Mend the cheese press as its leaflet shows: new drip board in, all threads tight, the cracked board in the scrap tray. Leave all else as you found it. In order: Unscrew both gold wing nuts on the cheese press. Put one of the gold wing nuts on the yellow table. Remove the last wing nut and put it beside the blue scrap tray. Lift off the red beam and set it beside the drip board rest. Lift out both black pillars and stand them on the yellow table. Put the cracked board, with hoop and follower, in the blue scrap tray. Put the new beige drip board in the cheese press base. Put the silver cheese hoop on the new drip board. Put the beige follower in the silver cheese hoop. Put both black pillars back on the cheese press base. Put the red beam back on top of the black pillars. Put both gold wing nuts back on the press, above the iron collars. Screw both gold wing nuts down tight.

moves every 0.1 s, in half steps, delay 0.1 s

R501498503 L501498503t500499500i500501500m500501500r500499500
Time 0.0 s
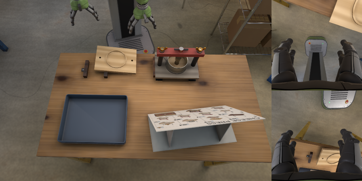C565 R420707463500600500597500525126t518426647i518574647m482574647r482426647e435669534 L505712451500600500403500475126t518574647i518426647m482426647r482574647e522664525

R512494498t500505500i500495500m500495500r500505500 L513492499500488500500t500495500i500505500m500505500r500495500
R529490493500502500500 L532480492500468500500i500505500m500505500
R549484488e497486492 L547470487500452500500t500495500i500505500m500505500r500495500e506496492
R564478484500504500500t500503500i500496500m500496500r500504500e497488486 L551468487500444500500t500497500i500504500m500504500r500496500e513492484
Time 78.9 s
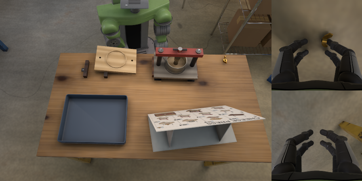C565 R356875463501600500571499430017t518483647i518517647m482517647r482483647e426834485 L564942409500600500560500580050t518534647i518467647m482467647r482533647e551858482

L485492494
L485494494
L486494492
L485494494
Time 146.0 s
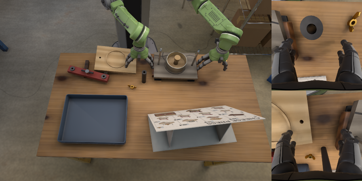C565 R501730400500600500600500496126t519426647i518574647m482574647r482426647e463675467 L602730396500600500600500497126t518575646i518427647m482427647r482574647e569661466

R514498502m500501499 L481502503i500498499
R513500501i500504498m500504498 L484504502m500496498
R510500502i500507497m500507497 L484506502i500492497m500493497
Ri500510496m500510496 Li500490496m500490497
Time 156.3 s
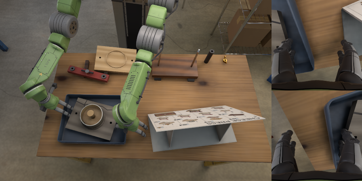C565 R393736333500600502597500474126t519426647i518574647m482574646r482426647e418657404 L491735307505600501597495475126t518575646i518426647m482426646r482574647e512650377

R518506499
Lm500476487
L485494509
hold
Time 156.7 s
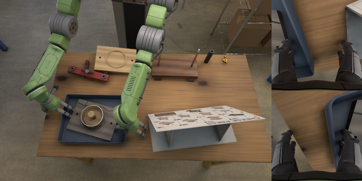C565 R393738333500600501597500474126t519426647i518574647m482574646r482426647e418657404 L491737307505600501597495475126t518575646i518426647m482425646r482574647e512649377

hold
Rt500506500i500502497m500500498r500506500 Lt500494500i500499498m500500498r500494500
R517496501t500512500i500491499m500490500r500512500 L486494507t500488501i500510500m500510500r500489500
Ri500490499m500488500 Lt500488500i500511500m500511500r500489500
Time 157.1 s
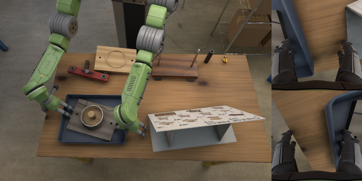C565 R394738333501600501597499474124t519429647i518570647m482569647r482429647e418657404 L490737308504600501597496475126t518571647i518429647m482429647r482570647e512649377

R506498502t500509499i500490499m500489500r500510499 L498494506t500490499i500510499m500510499r500490499
R499496502t500506499i500488500m500488500r500510499 L505496504i500511500m500511500r500489500
R498494504t500506500i500487500m500488500r500511500 L506494502t500495500i500511500m500511500r500489500
R500476504t500506500i500494500m500495500r500510500 L503476503t500495500i500511500m500511500r500490500
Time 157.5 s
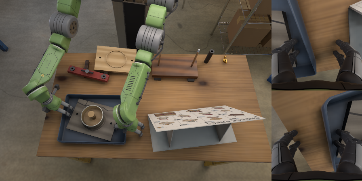C565 R395738333502600500597498474099t519441646i518556646m482555647r482444647e418657404 L489737308503600501597498474100t518559646i518443647m482442647r482556647e512649377

R500456504t500507500i500494500m500495500r500505500 L503456503t500494501i500505500m500504500r500496500
R501442503t500507500m500497500r500504500 L502442505t500493500i500504500m500504500r500497500
R501438503502498501500t500500501i500491500m500492500r500507500 L502436505500496500500t500500501i500507500m500506500r500493500
R501442503500478504500t500513500i500473497m500473497r500527497 L503442503498478504500t500487500i500526497m500526497r500474497
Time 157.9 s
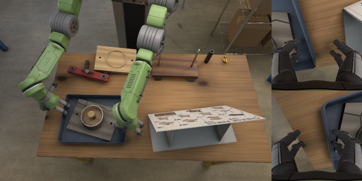C565 R395730333502600500597498474085t519449647i518550646m482550647r482450647e419658406 L489729308503600501597498474086t518552647i518450647m482449647r482550647e513651380

R502452501501458509500t500502500i500500501m500499500r500500499 L501452503497458507500t500499500i500501500m500501500r500499500
R504464502502450512500t500502499i500507500m500506500r500494500 L503462503496450509500t500493499i500504500m500505500r500496500
R504466502503448512500i500514501m500514501r500486501 L504466502498448510500t500503500i500487501m500488501r500513501
R503468503503448512500 L504470502500446511500t500501500r500508500
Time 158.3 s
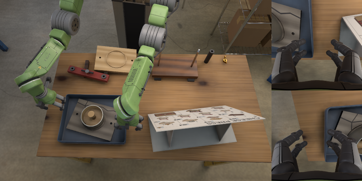C565 R395719333496600500600504504075t519453647i518544647m482544647r482456646e421656407 L489718308497600498600503505070t518546647i518460647m482459647r482540647e516654383

R503468503504448511500 L503468503499446513500t500502500m500493500
R504466502506450511500 L503464503497450512500
R502464501506454511500 L503466503500456511500
R501476503503472508500 L501478503501474507500
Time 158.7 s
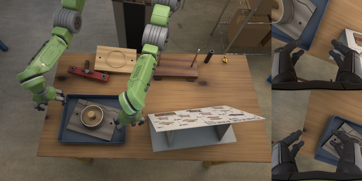C565 R395712333487599500590512541079t519452646i518548647m482548647r482452647e424654408 L489711308490599494590512542079t518548647i518453647m482453647r482547647e518657386

L501492503501490503500
hold
hold
hold
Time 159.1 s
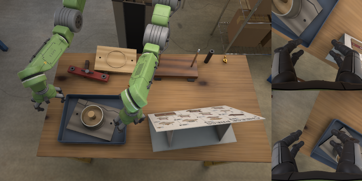C565 R395710333485599500586513549079t519452646i518548647m482548647r482452647e424654408 L489709308488599494586513550079t518548647i518453647m482452647r482547647e518657386

B494501500
B482502500
R503496508500500500500 B469503500
B458504501
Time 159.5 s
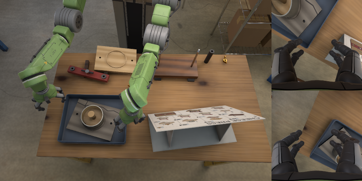C565 R396711336485599501587513548079t519452646i518548647m482548647r482452647e426654415 L490710311488599495586513550079t518548647i518453647m482452647r482547647e520657393

B449505501
B442506501
B437506501
B435506501
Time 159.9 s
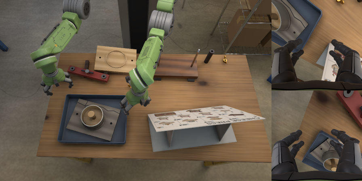C565 R403710360485599500586513549079t519452646i518548647m482548647r482452647e433654438 L498709335488599494586513550079t518548647i518453647m482452647r482547647e528657416

B437506501
B442506501
B447506501
B455505501
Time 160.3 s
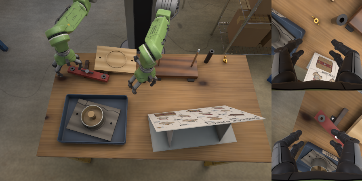C565 R411710385485599500586513549079t519452646i518548647m482548647r482452647e441654462 L506709361488599494586513550079t518548647i518453647m482452647r482547647e535657440

B465503501
L499500497 B478502500
B490501500
hold
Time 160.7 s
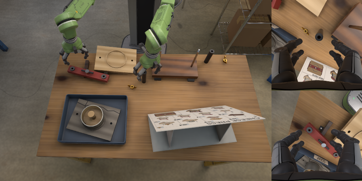C565 R415709398485599500586514549079t519452646i518548647m482548647r482452647e444653472 L510708374488599493586514550079t518548647i518453647m482452647r482547647e538656450

hold
hold
hold
hold
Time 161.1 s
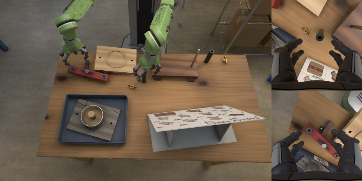C565 R415711396485599501586513549079t519452646i518548647m482548647r482452647e444654472 L509710372488599494586513550079t518548647i518453647m482452647r482547647e538657451

hold
hold
hold
hold
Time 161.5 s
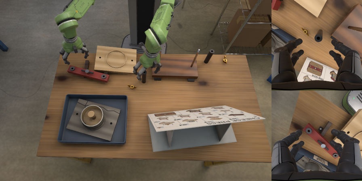C565 R415710398485599500586513549079t519452646i518548647m482548647r482452647e444654472 L510709373488599494586513550079t518548647i518453647m482452647r482547647e538657451

R515504522 L486494512
R533508549 L474490526
R548514571 L458496541
R555516580 L446510549
